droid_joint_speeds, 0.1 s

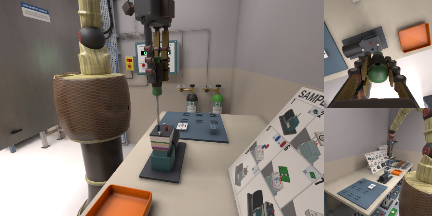R joints 53 16 30 82 0 53 -24, 397 -480 304, 0 1 -100, -48 -88 -1, 30. Torso joints 412. Camera 426 -908 336, -4 96 -28, 100 3 -3

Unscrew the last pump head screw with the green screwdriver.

[0.00, 0.02, 0.00, -0.01, 0.02, -0.02, 2.19, 1.00, 0.000]
